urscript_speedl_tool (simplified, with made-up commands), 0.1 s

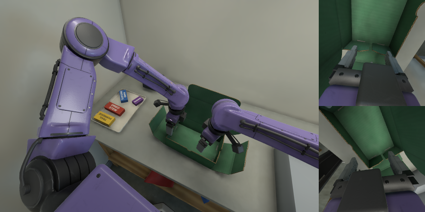R 204 530 273, 3 99 10, 77 -8 63, 92. L 73 578 382, 0 100 1, -52 1 -86, 83. Base. Head 34 49. Camera 663, 0 75 66, 100 0 0

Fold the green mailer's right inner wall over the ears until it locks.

right: speedl(in_tool([-0.169, 0.197, -0.027, -0.20, 0.62, 1.40]), a=5)
right: rq_move(113)
left: speedl(in_tool([0.000, 0.000, 0.000, 0.00, 0.00, 0.00]), a=5)
left: rq_move(28)
set_base([0.000, 0.000, 0.00])
set_head([0.00, 0.00])
